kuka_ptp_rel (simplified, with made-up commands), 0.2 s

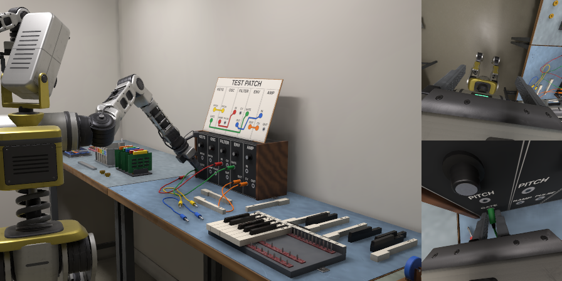R joints 123 29 141 82 -46 8 -96, 387 -696 59, 13 -64 -76, -98 -19 -1, 17. L joints 154 2 -111 60 153 -110 57, 342 -4 464, 0 0 -100, 0 -100 0, 110. Torso joints 391. Base. Camera -1471 34 495, 91 -39 -16, -39 -92 0

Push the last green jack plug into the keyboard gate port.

R: PTP_REL {A1 -0.02, A2 0.05, A3 0.04, A4 -0.06, A5 0.00, A6 0.03, A7 -0.03}
R: GRIP(27.6)
L: PTP_REL {A1 -0.02, A2 -0.06, A3 0.00, A4 -0.07, A5 0.00, A6 -0.02, A7 0.00}
